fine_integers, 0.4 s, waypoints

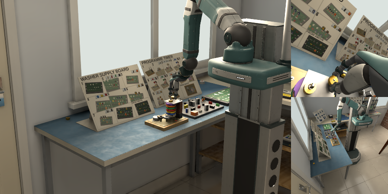R -7 -464 917, 5 -2 -100, -25 -97 1, 6, tips 16 32 127, 25 62 127, 7 43 74. Base. Camera 1511 1176 1625, -60 -74 -31, -78 63 -1
-739,-46431,91706,31007,-3940,826,623,1596,3156,12681,2547,6232,12664,652,4324,7387,0,0,0

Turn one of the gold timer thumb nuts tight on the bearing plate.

-1014,-46055,91230,28359,-9343,4950,0,2803,3969,12360,2155,4565,12068,650,4321,7394,-3,0,-1
